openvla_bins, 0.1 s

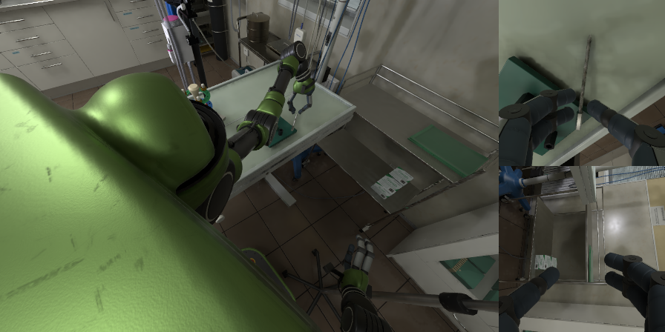R 341 251 570, 46 -64 62, 8 -67 -74, 49, tips 0 -34 145, 12 33 146, -12 33 146. L 227 -262 849, -5 67 74, 95 25 -17, 13, tips 0 14 144, 12 -15 146, -12 -15 146. Base. Head 52 57. Camera 642, 0 -55 -84

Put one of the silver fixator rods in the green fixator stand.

128 128 128 128 128 128 100 128 128 128 128 128 128 128 128 128 128 128 128 128 128 128 36 128 128 128 128 128 128 128 128 128 128 128 128 128 128
